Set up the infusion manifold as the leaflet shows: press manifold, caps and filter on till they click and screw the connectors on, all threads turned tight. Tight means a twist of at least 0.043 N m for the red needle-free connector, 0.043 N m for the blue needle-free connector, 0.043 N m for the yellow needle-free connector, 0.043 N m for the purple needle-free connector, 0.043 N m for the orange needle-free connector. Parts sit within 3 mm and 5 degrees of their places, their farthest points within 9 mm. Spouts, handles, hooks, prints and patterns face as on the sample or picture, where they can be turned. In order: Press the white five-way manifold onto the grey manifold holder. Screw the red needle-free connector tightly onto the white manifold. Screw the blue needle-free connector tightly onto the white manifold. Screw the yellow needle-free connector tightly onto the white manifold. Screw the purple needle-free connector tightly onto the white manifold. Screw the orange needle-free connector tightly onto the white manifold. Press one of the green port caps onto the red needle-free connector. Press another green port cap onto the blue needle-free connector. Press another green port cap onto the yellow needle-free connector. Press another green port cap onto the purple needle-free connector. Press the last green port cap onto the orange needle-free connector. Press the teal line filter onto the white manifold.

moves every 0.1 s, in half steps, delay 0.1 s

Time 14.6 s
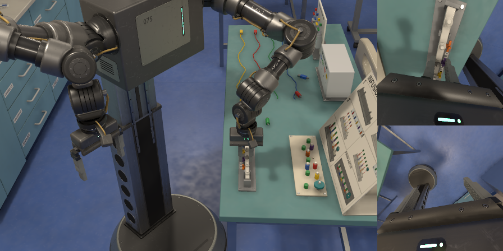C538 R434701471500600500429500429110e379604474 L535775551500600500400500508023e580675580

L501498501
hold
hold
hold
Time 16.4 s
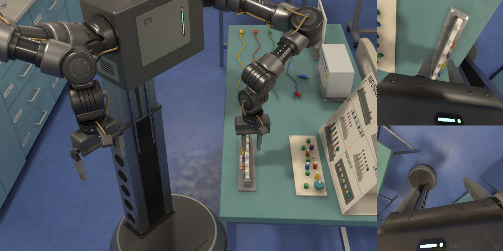C538 R434701470500600500429500429110e379604474 L542761550500600500401500490036e584666583

L621492488500412500500
L621498488500412500500e530492552
L616502489500414500500e522498540
L616504489500414500500e517502536
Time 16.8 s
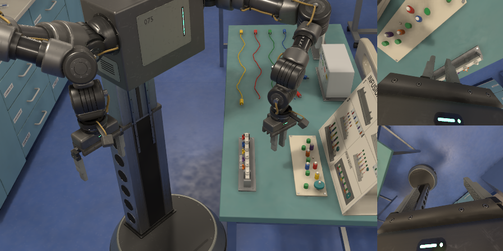C538 R434701470500600500429500429110e379603474 L568759547500600500428500431025e593663596

L615512488500414500500e511512526
L612524487499416499500
L602540489500422497500
L577550494501440499500
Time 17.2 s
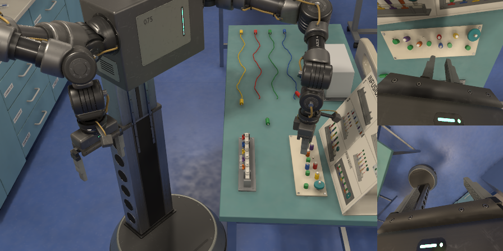C538 R434701470500600500429500429110e379604474 L589764545500600500476500403025e594667599

L544550497500466500500
L517540498499486499500
hold
hold
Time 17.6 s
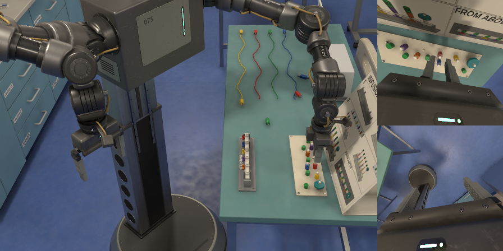C538 R434701470500600500429500429110e379604474 L595771544500600500492500400025e592672597

hold
L501500501500500500500
hold
L500504500
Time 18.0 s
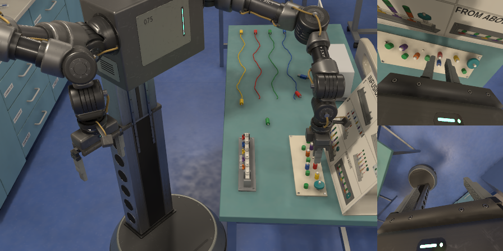C538 R434701470500600500429500429110e379604474 L595771544500600500492500400025e592672598

L497518500
L497534500
L499542501
L501540501
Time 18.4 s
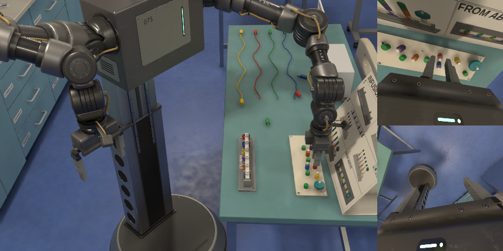C538 R434701470500600500429500429110e379604474 L595777544500600500492500400025e590676596

L500526500
L500514500500500500475
hold
L500500500
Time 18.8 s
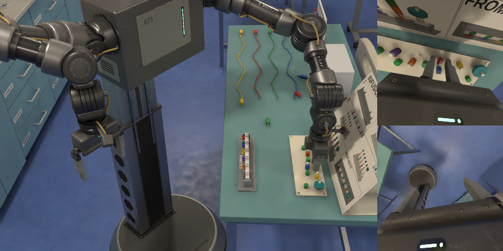C538 R434701470500600500429500429110e379604474 L595780544500600500492500400018e589678596

hold
L500496500
L500474500
L497446503500498500500
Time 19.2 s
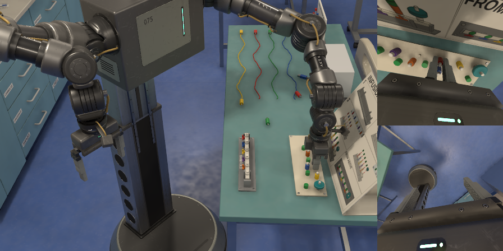C538 R434701470500600500429500429110e379604474 L595779544500600500492500400013e590677596

L484416509500484500500
L464406523500466500500e530446538
L438420542500444500500e529460545
L414448557501430501500e523472544
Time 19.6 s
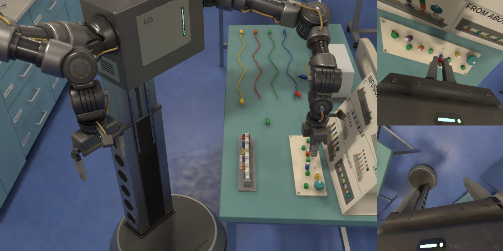C538 R434701470500600500429500429110e379604474 L589762548501600499512499401013e595668603

L399476568501422501500e516480534
L393490571501420501500e511484523
L392500569500420503500e504486507
L391502571500420503500e499498499
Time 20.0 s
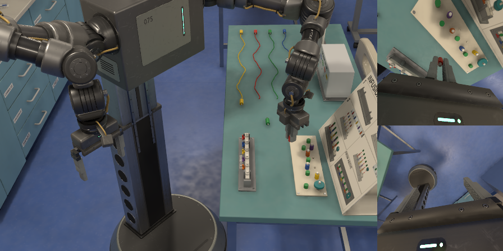C538 R434701470500600500429500429110e379604474 L570759561501600499560499420013e598665608

L391502571501420501500e495498483
L389504572501420501500e490504469
L393508568501424501500
L404516561501434501500e480526453
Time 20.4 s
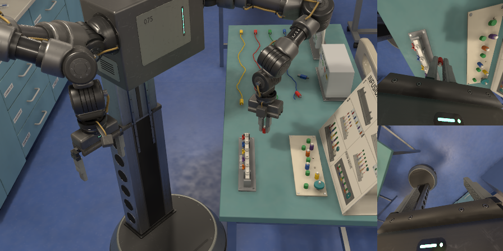C538 R434701470500600500429500429110e379604474 L549760575501600499592499461013e596666603

L431530543501454501500e477526456
L463538524501474501500e482524473
L486528511
hold
